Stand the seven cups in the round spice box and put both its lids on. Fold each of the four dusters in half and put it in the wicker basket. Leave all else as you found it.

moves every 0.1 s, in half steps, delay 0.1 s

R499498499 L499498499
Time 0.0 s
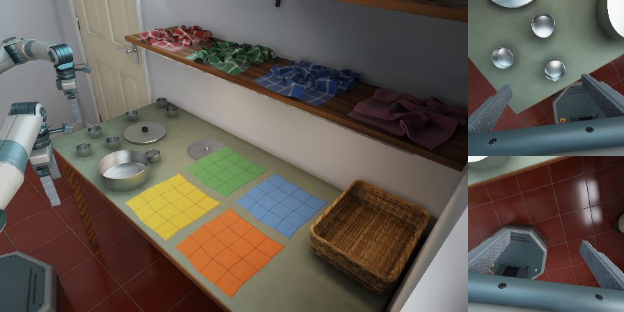C535 R363675443500600500539500408128e371619359 L337672560500600500539500408128e265617605

R501496501503500497500
R506494505505498491500
R513490512509496484500
R521488516512494478500
R527484521516494474500
R529482521518494471500
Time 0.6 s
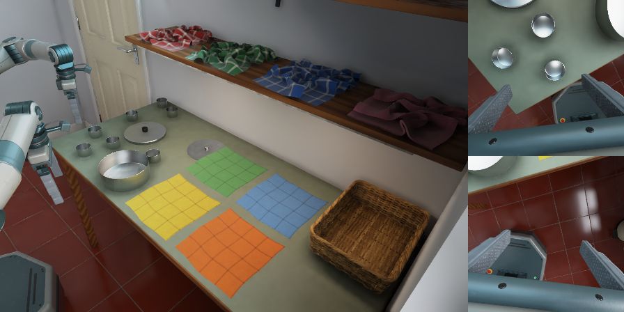C535 R366674445507600504541501409128e371618358 L337672560500600500539500408128e266617604

R531480522518494471500
R528480523518492471500
R530482524517492469500
R528482523517492469500
R528480523517494469500
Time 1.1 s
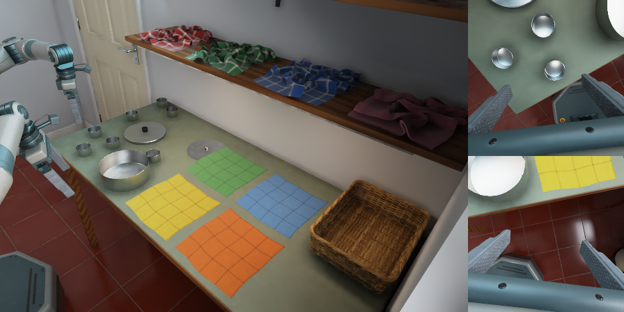C535 R372670450528594518546503411128e370619355 L337672560500600500539500408128e266617604

R528478523518494471500
R528478523518494471500e495508482
R528478523518492471500
R527478524518492471500
R525478523518492471500
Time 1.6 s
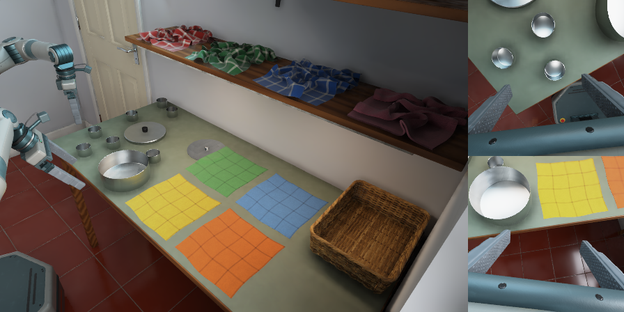C535 R379666455546583531551504414128e369620352 L337672560500600500539500408128e266617604

R527476521517494469500
R527476521518494468500
R525476523518494468500
R525476523518492471500
R525476523518492471500
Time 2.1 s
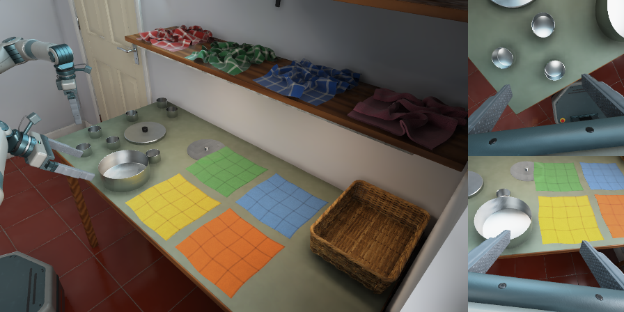C535 R385662460561566544556503417128e368625350 L337672560500600500539500408128e266617604

R527476521518492471500
R525476520517494472500
R524478519516494474500
R518480516513496477500
R512486511510496482500
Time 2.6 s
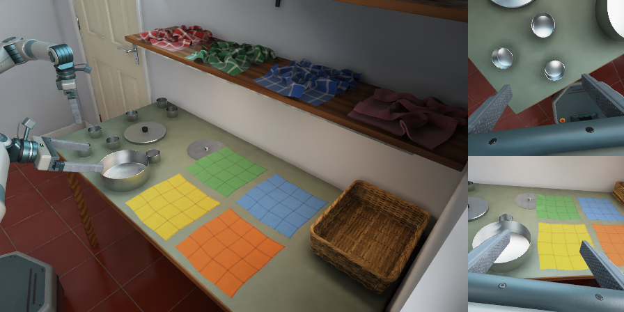C535 R391657465570546554561501421128e368632347 L337672560500600500539500408128e266617604

R506490508
R503494503504498496500
hold
hold
hold
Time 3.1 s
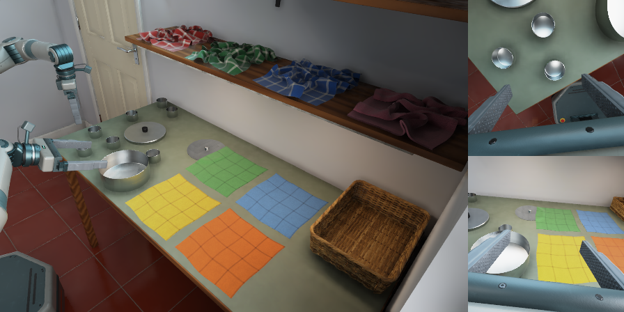C535 R393655466572538558562500422128e367635346 L337672560500600500539500408128e266617604

hold
L499500499500500500495
R503502494499500504500 L497502497
R508508488499500513500 L497506497500500500490
R519514479498498523500 L497512494
R526520475500498530500 L498516493500500500490
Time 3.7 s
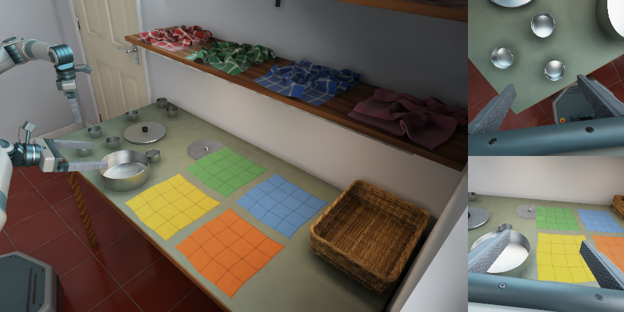C535 R393656466571540558563502422128e366635345 L337673560500600500539500408113e266617604

R530522470499498534500e472480456 L498520490
R532524470499496537500 L498520490500502500490
R532524470499496537500 L497520492
R532522470499496537500 L498520493501502499489
R530522470498498536500 L498520493
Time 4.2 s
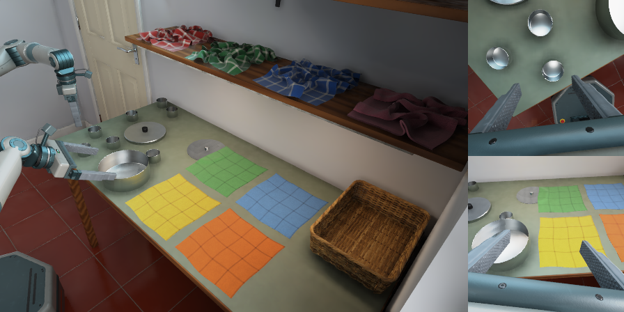C535 R400661460558556559562516423128e361631336 L337677558500600500538500408093e266619604

R530522470496498537500 L497522492500500500490
R530522470498498538500 L497520492
R531520472499496537500 L497520492500500500490
R531520472499496537500 L500520492
R530520470499496537500 L498520490500500500490
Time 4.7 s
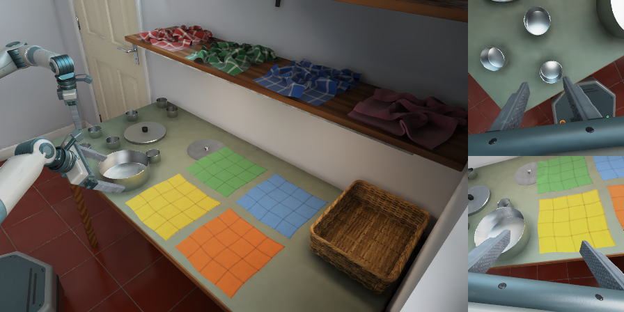C535 R407667454539571559557532424128e359630333 L337682557500600500538500408062e267622605

R530520470498498536500 L497522492e506506500
R530520470498498536500 L497522492499502499490
R528520472498498536500 L497520492
R528520472499498537500 L497520492500502500489
R528518472499498537500 L498520493500500500500
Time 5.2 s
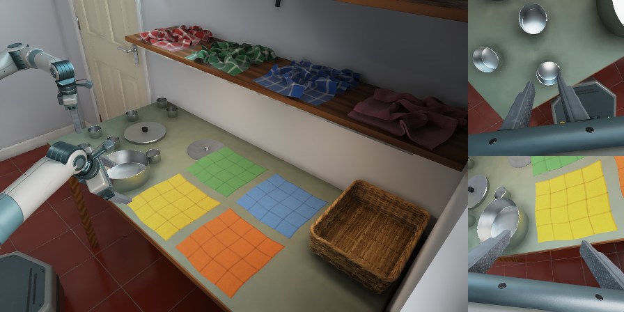C535 R414671447517579559548545425128e360631335 L337687555500600500537500407042e268623605

R530516470498496536500 L500522492500500500490
R530516470498496536500 L497522492
R528516472498496536500 L497520492500500500493
R526514475499498534500 L498518493
R521512476497498530500 L498516493500502500496
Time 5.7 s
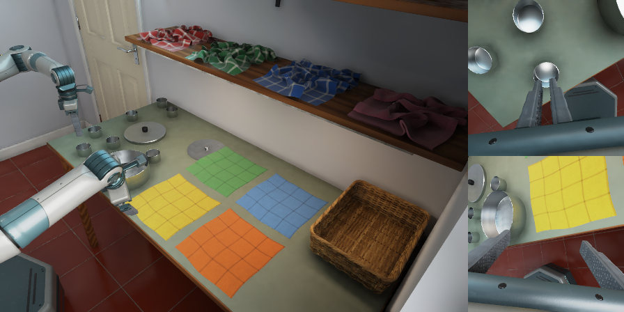C535 R421675441493581558536556426128e365633343 L337692553500600500537500407014e269626604

R517510481498498523500 L497512494
R512506487498500517500 L496508496
L497504497
hold
hold
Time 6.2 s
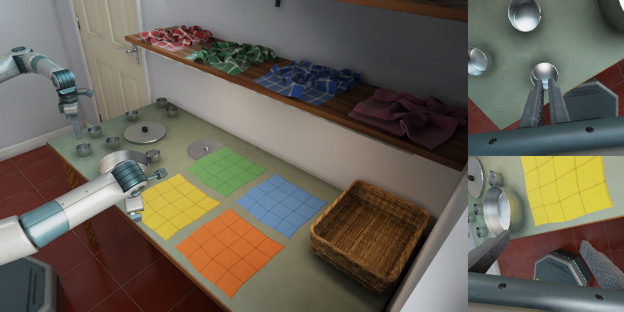C535 R425678437478579557526561425128e369634351 L337694552500600500536500407010e270627604

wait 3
R497496500 L497498500
hold
hold
L497496500
hold
L497498500
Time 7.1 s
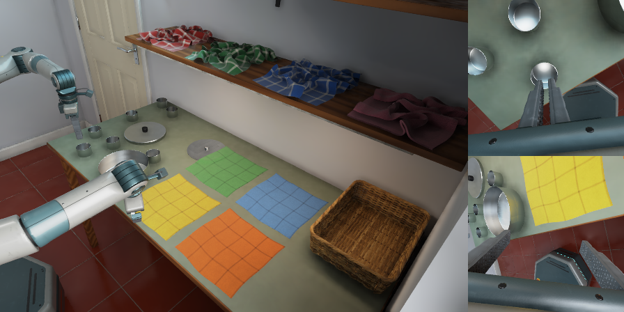C535 R425678437478579557526561425128e370634351 L337694552500600500537500407010e270627604

hold
L497504500
L497510503
L499522504
L500534506
L500544506500498497500
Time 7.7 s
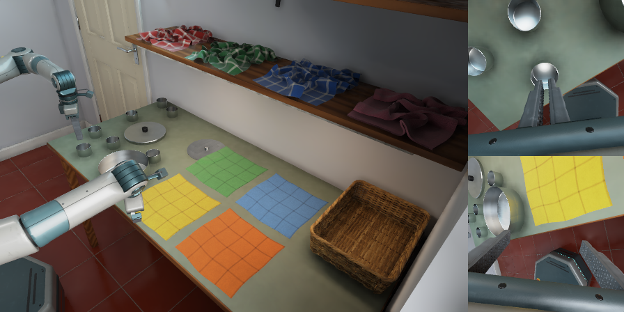C535 R425678437478579557526561425128e370634351 L336696552500600500536500407010e269628605

L499548504
L497550503
L499550501e503522500
L497548500
L499542499
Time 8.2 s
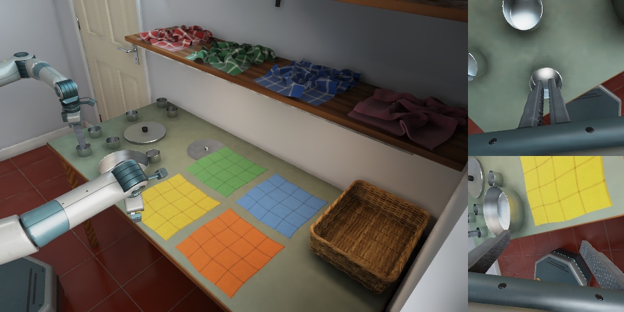C535 R425678437478579557526561425128e370634351 L337706553500600500537500407010e269633605

L497534500
L499526499
L500516500500500500530
hold
L497502500
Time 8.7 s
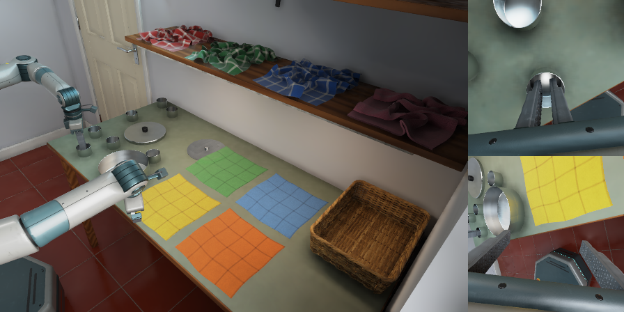C535 R425678437478579557526561425128e370634351 L337714553501600500537500407030e269637605

hold
hold
R497498500
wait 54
L499498501
L499494501
L499488501
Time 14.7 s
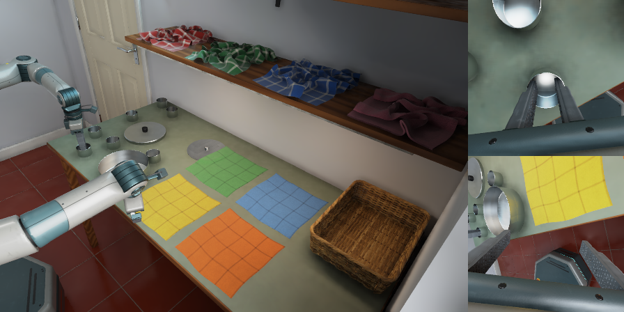C535 R425678437478579557526561425128e370634351 L337714553501600500537500407032e269637605

L497482500
L497478500
L497478500500502500500
L497480500
L497482500
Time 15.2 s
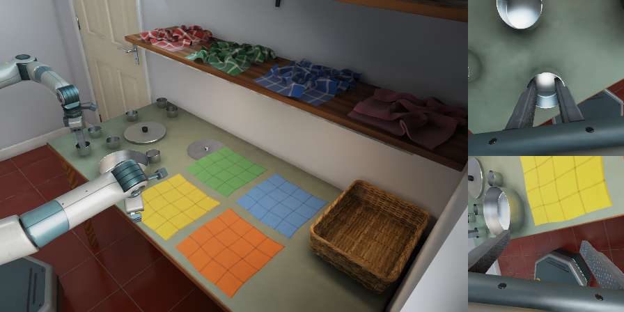C535 R425678437478579557526561425128e369634351 L337711553500600500537500407032e269635605

L499486501
L499490501
hold
L499496499
hold
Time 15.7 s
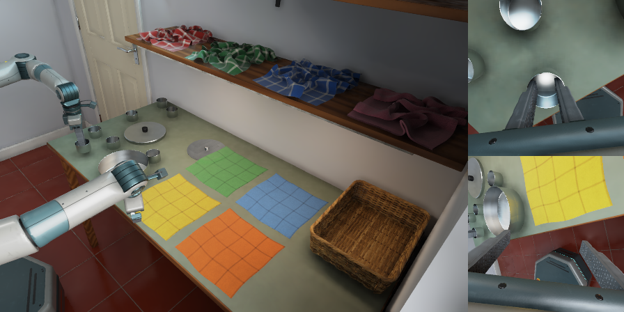C535 R425678437478579557526561425128e369634351 L337708553500600500536500407032e269634605

hold
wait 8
L504484496
L509468490
L522448479
L528436469501500501500
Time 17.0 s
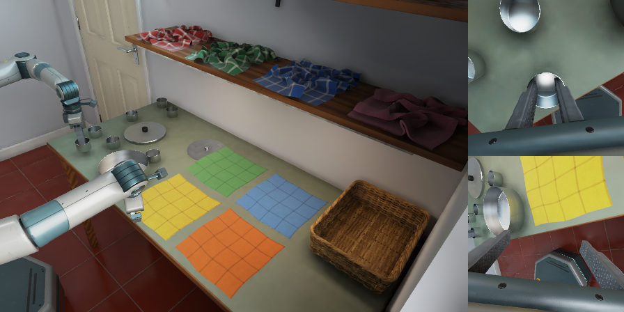C535 R425678437478579557526561425128e370634351 L338705552500600500537500407032e270633604

L536436463e550460472
Re505494507 L539448460
L543464458e554476468
L546478458
L547490454
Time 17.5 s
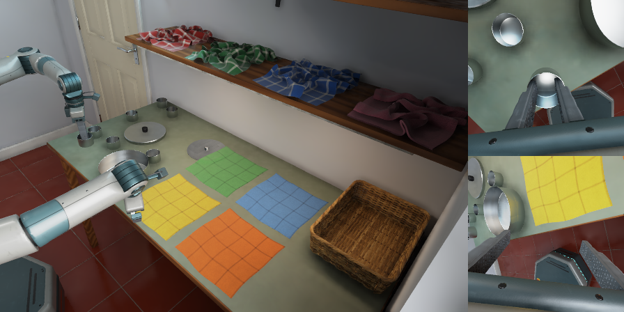C535 R425677437478579557526561425128e370634351 L347694544500600501537501407032e280625599

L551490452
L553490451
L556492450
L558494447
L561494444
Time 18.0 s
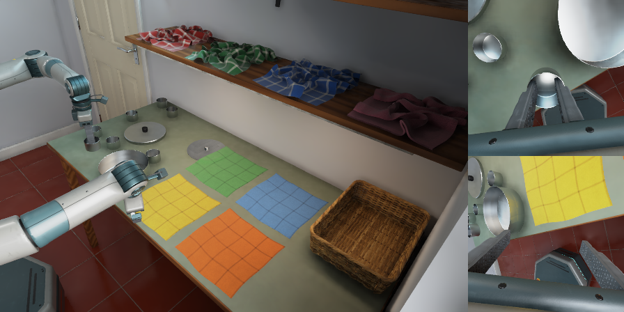C535 R425678437478579557526561425128e369634351 L358693534499600501537501407032e293625590

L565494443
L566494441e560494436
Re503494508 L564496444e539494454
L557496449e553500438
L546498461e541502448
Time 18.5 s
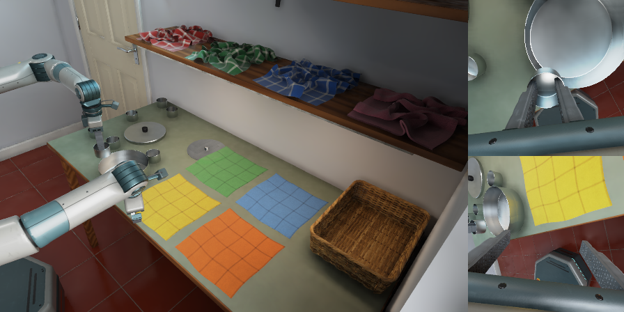C535 R425678437478579557526561425128e369634351 L372692522499600500537501407032e306624577

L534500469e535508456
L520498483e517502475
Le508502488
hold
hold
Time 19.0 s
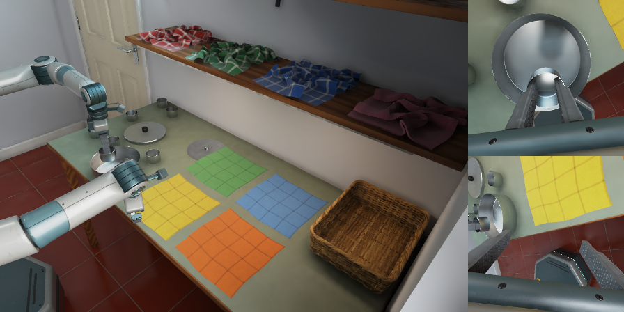C535 R425678437478579557526561425128e369634351 L379692516499600501537501407032e312624569

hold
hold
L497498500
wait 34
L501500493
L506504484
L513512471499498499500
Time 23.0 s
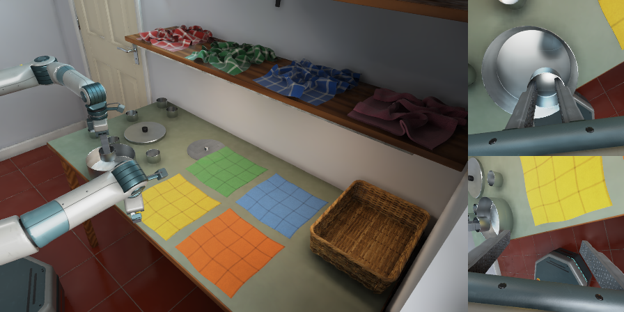C535 R425678437478579557526561425128e369634351 L379692516500600501537501407032e312624569

L515516465
L514522467
L510524477
L505528486
L500530494
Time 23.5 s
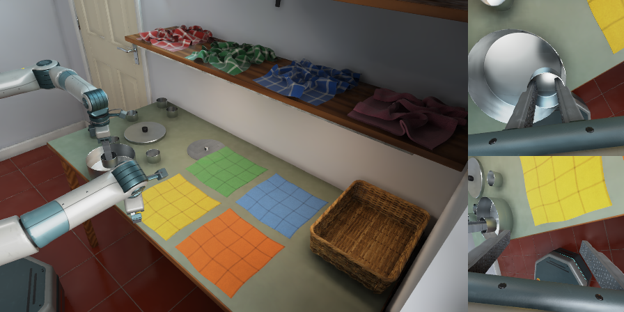C535 R425678437478579557526561425128e369634351 L382696510500600500537500407032e316627564

L499534499499500499500
L499538501
L499542501
L496546502
L497544500
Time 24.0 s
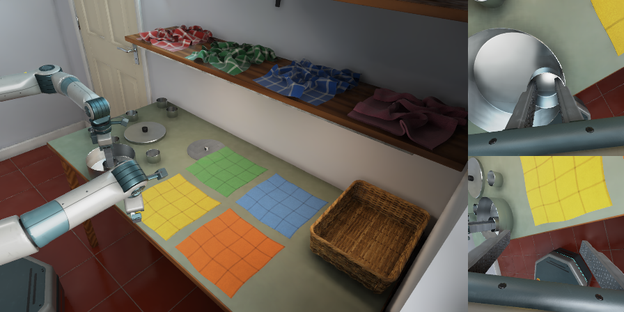C535 R425678437478579557526561425128e369634351 L382704509500600500537500407032e317632564

L497540500e504524496
L497532500e504516496
L499524501
hold
L496518502
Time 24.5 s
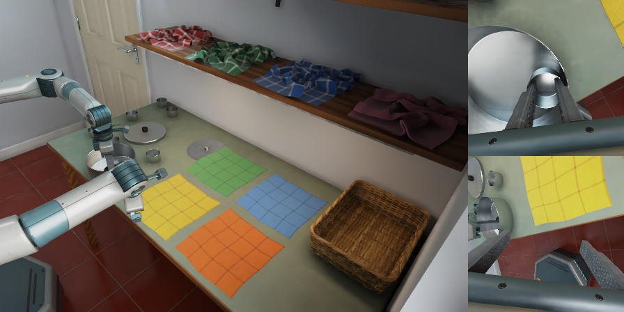C535 R425678437478579557526561425128e369634351 L382711509500600499537499407033e317636564

hold
hold
hold
hold
hold
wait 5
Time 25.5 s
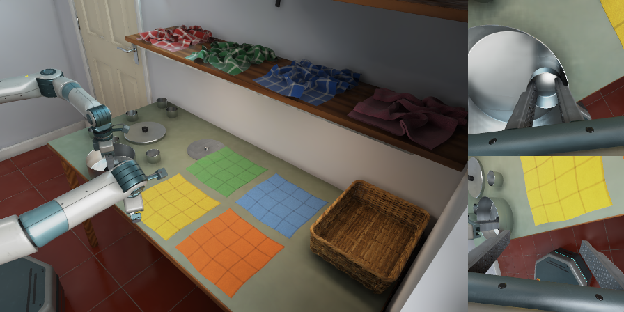C535 R425678437478579557526561425128e370634351 L382711509501600499537499407033e317636564

hold
L496512502
L496508502
L496500502
L496494502
L496492502501492501500
L497492500501484501500
L497492500500472500500
L497494500500464500500
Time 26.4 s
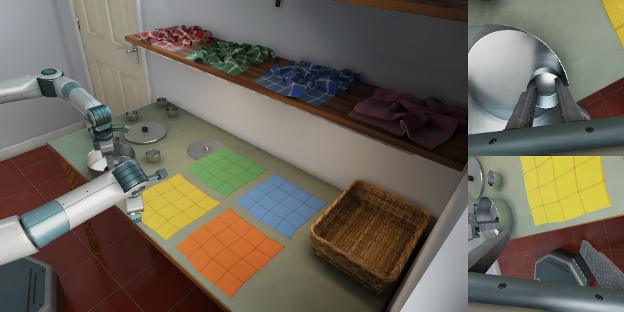C535 R425678437478579557526561425128e369634351 L382711509500600499541499409033e317635564

L499496501500460500500
L499498501500458500500
L499498501500458500500
L497498500501458499500e503498497
L496498502501458499500
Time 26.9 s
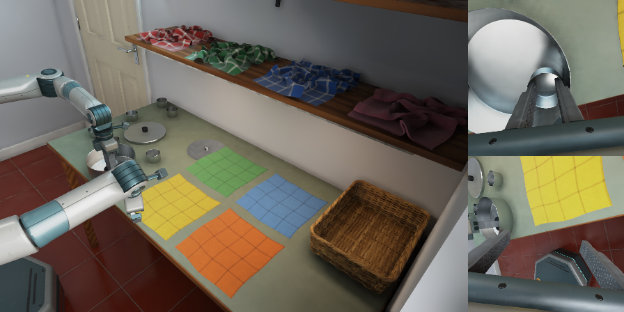C535 R425678437478579557526561425128e369634351 L382710509500600499565500424033e317635564

L497498500500460500500
L497500500500460500500
L499500501500458500500
L497498500500458500500
Re503500508 L497498500500458500500e503496497
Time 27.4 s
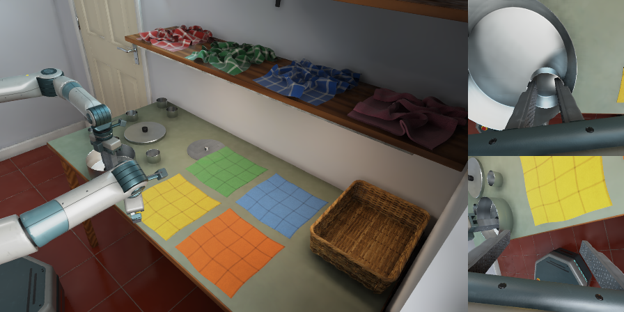C535 R425678437478579557526561425128e369633351 L382710509500600500585500447033e317635564

L497498500500458500500
L499498501500458500500
L499498501499458499500
L497498500499462499500
L496500502500470500500
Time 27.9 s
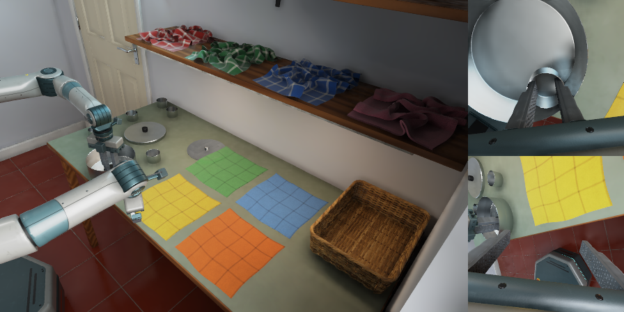C535 R425678437478579557526561425128e369633351 L382710509500600500596500474033e317634563

L496504502500480500500
L497510500
L497514500
L499514501
L499510501
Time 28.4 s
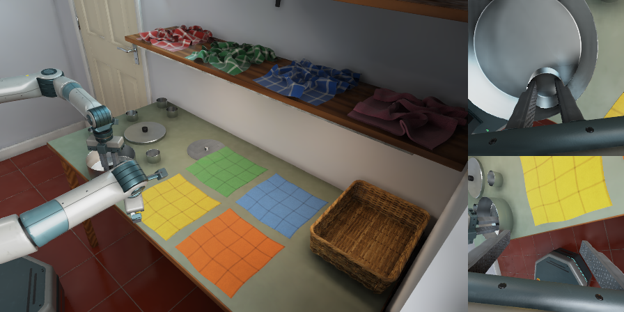C535 R425678437478579557526561425128e369633351 L382712509500600500600500491033e317636564

L499506501
hold
hold
hold
L497502500500500500496
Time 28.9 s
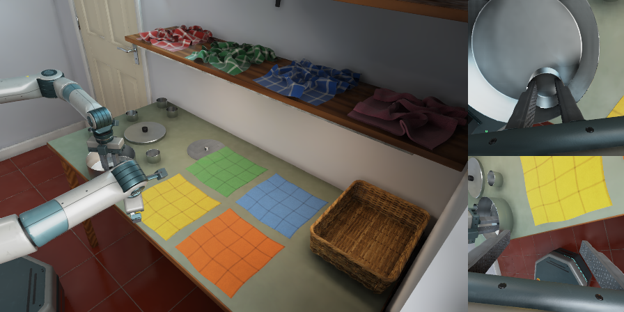C535 R425678437478579557526561425128e369633351 L382713509500600500600500491033e317636563

hold
L497502500500500500496
hold
L496498502500500500496
hold
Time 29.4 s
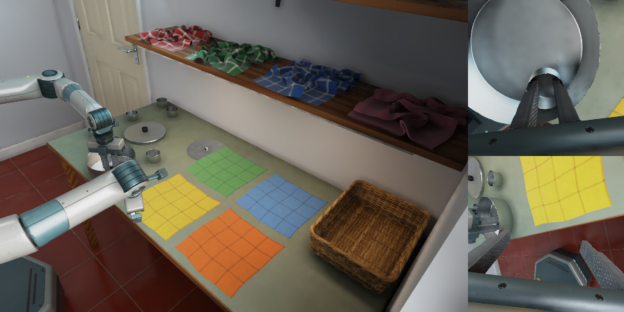C535 R425678437478579557526561425128e369633351 L382713509500600500600500491021e317637563

L496498502499500499496
L497498500
L497498500500500500496
hold
hold
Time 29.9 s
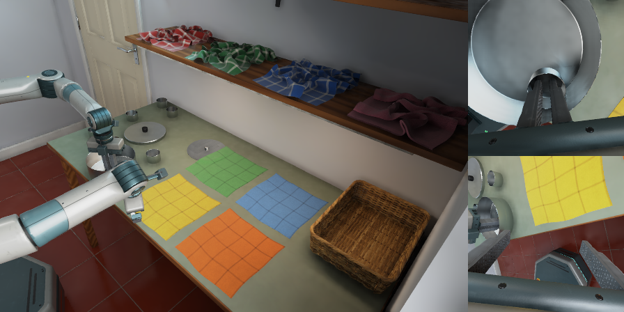C535 R425678437478579557526561425128e369633351 L382713509500600500600500491014e317637564

hold
L499478501
L499458501
L499434501e499460499
L497422503
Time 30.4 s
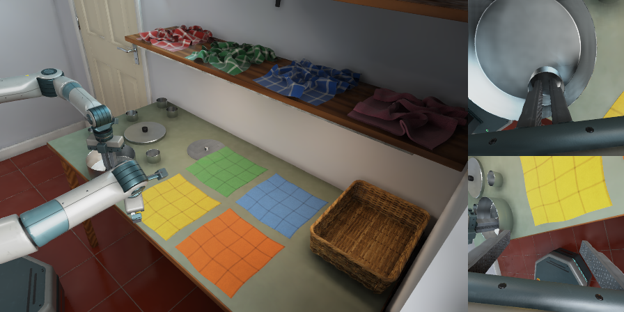C535 R425678437478579557526561425128e369633351 L382711509500600500600500491014e317635564

L492416517
L486422536
L480444558
L477468573
L474488582
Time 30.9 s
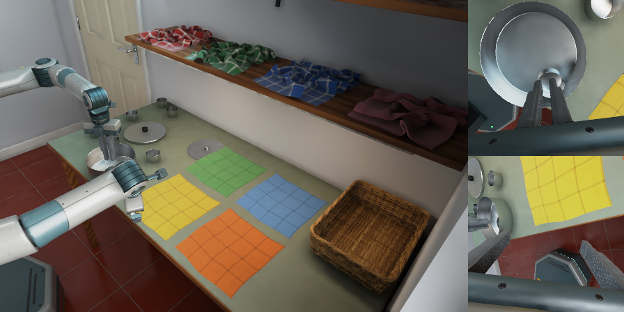C535 R425678437478579557526561425128e369634351 L381695514500600500600500491014e314626567

L475496585
L473498584e456500552
L473500584e460502547
L473502586e458504546
L472506588e456508546
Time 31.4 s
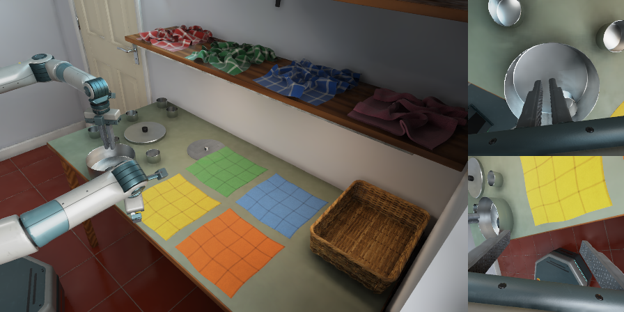C535 R425678437478579557526561425128e369633351 L375694533500600500600500491014e304625579

L471508592e454508545
L471508592
L471510595
L471512595
L471516592
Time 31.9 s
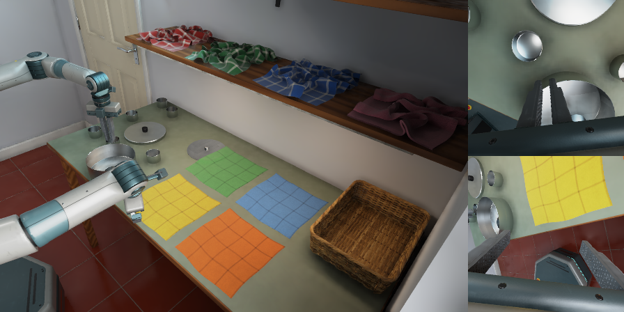C535 R425678437478579557526561425128e369633351 L370696553500600500600500491014e294627589

L473516584
L478514566
L486510549
L490506529
Le500498500
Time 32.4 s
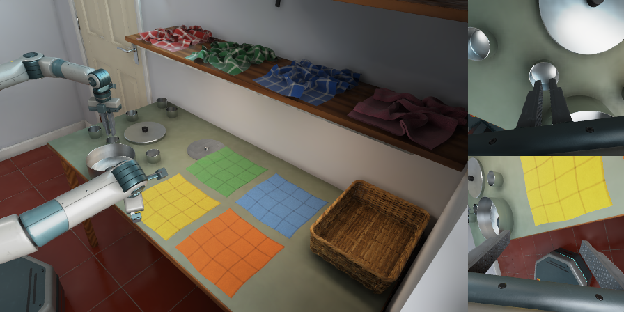C535 R425678437478579557526561425128e369633351 L366699568500600500600500491014e285630596

hold
hold
hold
hold
L497506500
L497514500
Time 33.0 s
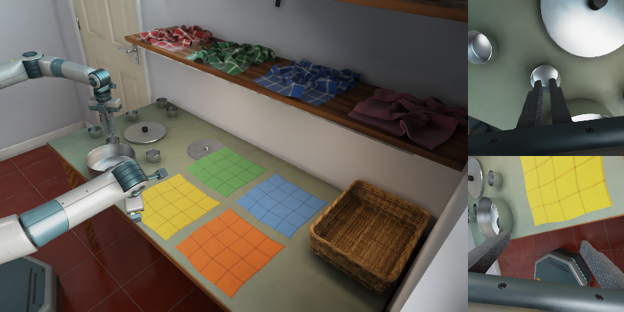C535 R425678437478579557526561425128e369633351 L365700569500600500600500491014e284629597

L496528502
L496536502
L496544502
L497544500
L497542500
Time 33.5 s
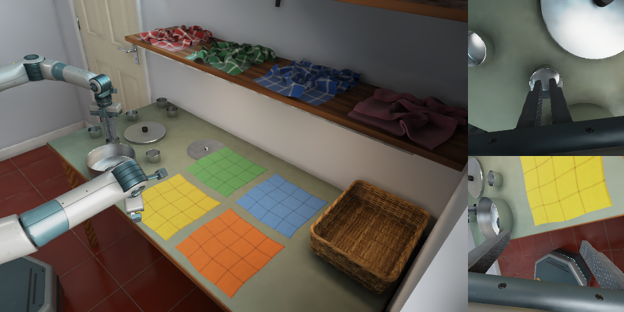C535 R425678437478579557526561425128e369633351 L365706569500600500600500491014e284633597

L497536500
L497528500
L497520500
hold
hold
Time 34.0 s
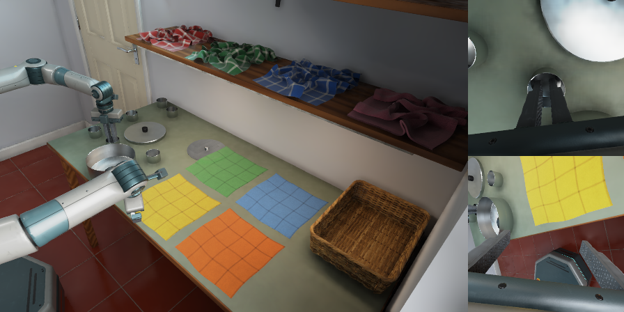C535 R425678437478579557526561425128e369633351 L365713569500600500600500491014e284637597

hold
L499498499499500499526
hold
hold
hold
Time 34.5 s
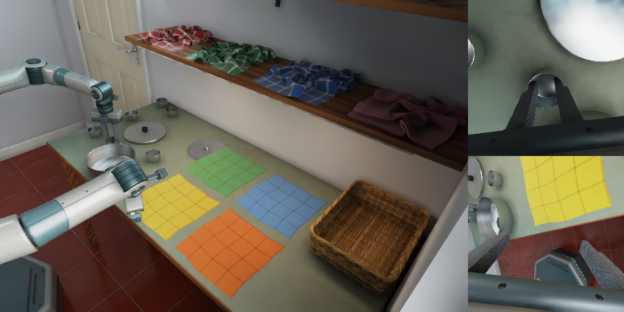C535 R425678437478579557526561425128e369633351 L365714569500600500600500491032e284637597

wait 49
L499484501
L497468500
L500444497e507470495
L500432494e508462494
L502424489
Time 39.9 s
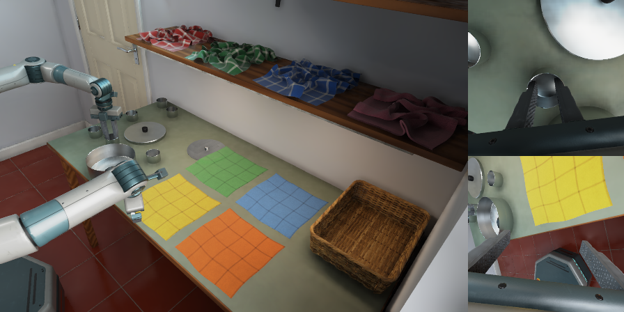C535 R425678437478579557526561425128e369633351 L365708569501600500600499491032e284635597

L503428479
L509432463
L513440447
L515456436
L516474431
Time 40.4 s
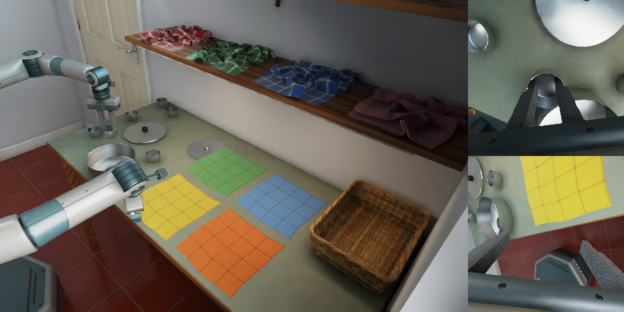C535 R425678437478579557526561425128e369633351 L367694562501600500600499491032e286627595

L518490430
L519498428500500500500e543492464
L518502430e545496462
L515502436
L512504448
